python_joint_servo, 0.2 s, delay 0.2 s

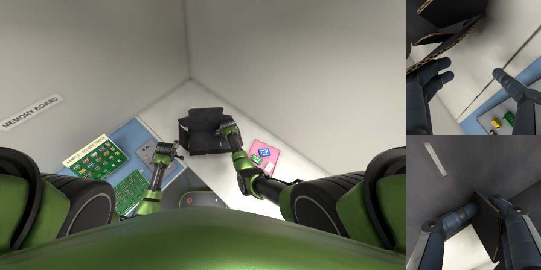R joints -10 11 70 -16 -77 -63, 562 -113 17, 26 41 -87, 11 88 45, 0, tips 0 -2 140, 12 12 147, -12 10 147. L joints -7 -17 105 -4 -87 -14, 438 172 61, 63 -18 -76, -69 32 -65, 60, tips 0 38 146, 12 -41 146, -12 -37 146. Torso joints 812. Base. Head 0 63. Camera 91 2 938, 46 0 -89, 0 -100 0
right.servo_j([-0.175, 0.190, 1.225, -0.278, -1.342, -1.103])
right.gripper.move(0.000)
right.move_thumb(0.000, -0.002, 0.140)
right.move_index(0.012, 0.012, 0.147)
right.move_middle(-0.012, 0.010, 0.147)
left.servo_j([-0.120, -0.289, 1.829, -0.076, -1.512, -0.249])
left.gripper.move(0.060)
left.move_thumb(0.000, 0.038, 0.146)
left.move_index(0.012, -0.041, 0.146)
left.move_middle(-0.012, -0.037, 0.146)
torso.move(0.812)
base.move(0.000, 0.000, 0.000)
head.move(-0.001, 1.099)

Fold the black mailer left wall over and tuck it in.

right.servo_j([-0.182, 0.203, 1.180, -0.284, -1.321, -1.091])
right.move_thumb(0.000, 0.003, 0.139)
right.move_index(0.012, -0.003, 0.141)
right.move_middle(-0.012, -0.003, 0.142)
left.servo_j([-0.332, -0.255, 1.823, -0.053, -1.633, 0.307])
left.gripper.move(0.077)
left.move_thumb(0.000, 0.046, 0.146)
left.move_index(0.012, -0.052, 0.146)
left.move_middle(-0.012, -0.045, 0.146)
head.move(0.002, 1.099)
